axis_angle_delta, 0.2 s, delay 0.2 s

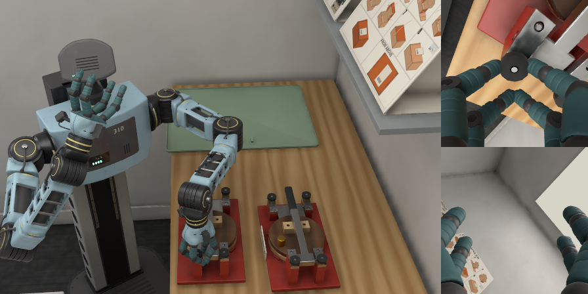R 350 -68 627, -25 60 75, 29 -70 66, 99, tips 19 -58 131, 19 58 131, -19 58 131, -19 -58 131. L 554 62 120, 8 1 -100, -3 100 0, 21, tips 20 18 130, 19 -19 131, -19 -5 130, -19 5 130. Base. Camera 1388 -420 1282, -65 43 -63, 55 83 0

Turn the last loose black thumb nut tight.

right position: 0.0 0.0 0.0; gripper: 10.0; thumb: 0.0 0.0 0.0; index: 0.0 0.0 0.0; middle: 0.0 -0.1 0.0
left position: -0.1 -0.4 0.1; rotation: -0.02 0.02 -1.00 12.4; gripper: 0.6; thumb: -0.1 -2.2 -1.0; index: 0.2 3.3 -1.8; middle: 0.0 2.9 -2.0; ring: 0.0 -2.9 -2.0
base: 0.0 0.0 0.0
